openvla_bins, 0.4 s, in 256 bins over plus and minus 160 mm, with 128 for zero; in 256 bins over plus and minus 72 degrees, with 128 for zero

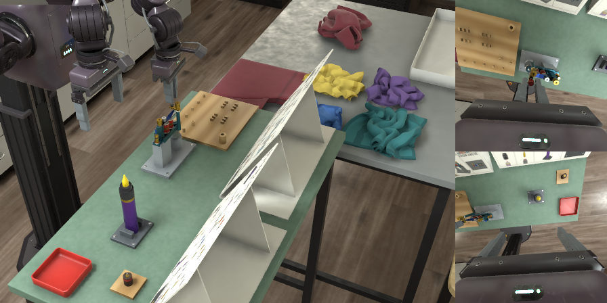R -272 -90 1243, -1 77 64, -44 57 -69, 110. L -149 -149 1525, 0 77 63, -31 60 -73, 15. Base. Camera 1047, 0 -77 -63

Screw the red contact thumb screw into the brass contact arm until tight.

128 128 128 128 128 128 255 128 128 128 128 131 131 61 128 128 128
